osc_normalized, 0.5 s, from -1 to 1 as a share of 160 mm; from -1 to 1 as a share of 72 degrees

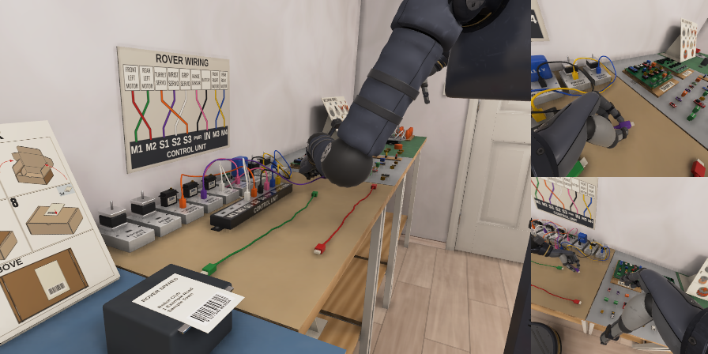R 466 -276 290, -13 31 -94, 92 39 0, 96, tips 15 -12 123, 21 106 124, 4 106 125, -13 107 122, -28 104 102. L 538 28 46, 8 -70 -71, -99 -11 0, 2, tips 15 -35 124, 16 -59 125, 7 -45 65, -10 -42 58, -21 -41 52. Base. Camera -299 826 335, 80 -54 -25, -55 -83 2

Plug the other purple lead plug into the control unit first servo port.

[0.000, 0.000, 0.000, 0.000, 0.000, 0.000, -1.00, 0.000, 0.000, 0.000, 0.000, 0.000, 0.000, 0.000, 0.000, 0.000, 0.000, 0.000, 0.000, 0.000, 0.000, 0.000, 0.002, -0.004, 0.038, 0.000, 0.000, 0.000, 1.00, 0.000, 0.000, 0.000, 0.000, 0.000, 0.000, 0.000, 0.000, 0.000, 0.000, 0.000, 0.000, 0.000, 0.000, 0.000, 0.000, 0.000, 0.000]
